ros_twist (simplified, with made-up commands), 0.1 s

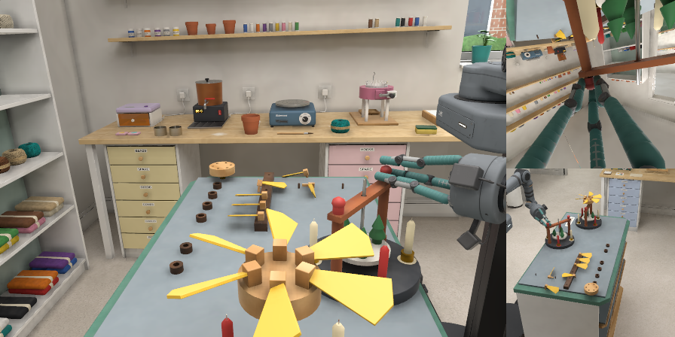R 350 269 1009, 69 -72 -9, 59 63 -50, 21. Base. Camera 526 959 1256, 11 -94 -33, -99 -10 -4

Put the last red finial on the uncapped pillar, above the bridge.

twist: {linear: {x: 0.000, y: 0.001, z: -0.017}, angular: {x: 0.00, y: 0.00, z: 0.00}}
gripper: {position: 0.000}
cmd_vel: {linear: {x: 0.000, y: 0.000}, angular: {z: 0.00}}
